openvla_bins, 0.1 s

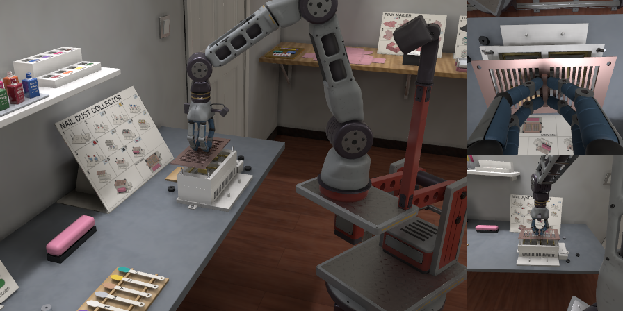R -100 -31 1560, 0 91 40, -33 38 -86, 4, tips 18 -10 146, 18 10 146, -18 10 146, -18 -10 146. Base. Camera 1530, 0 -92 -40

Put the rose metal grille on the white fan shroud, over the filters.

128 129 128 128 128 128 0 128 128 128 128 128 128 128 128 128 128 128 128 128 128 128
